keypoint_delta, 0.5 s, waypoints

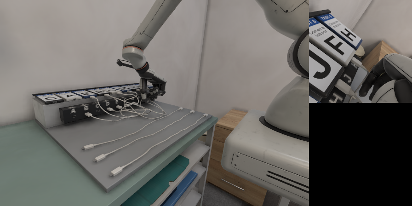R -11 211 775, 5 100 3, 63 -5 77, 3, tips 25 49 154, 25 85 156, 9 61 105, -14 57 94, -30 55 85. Base. Camera 254, 1 27 96, 100 -5 0

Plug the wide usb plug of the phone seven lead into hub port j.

R500501500503499503497499496t500504500i501495500m500500500r500500500l500500500 B500500500
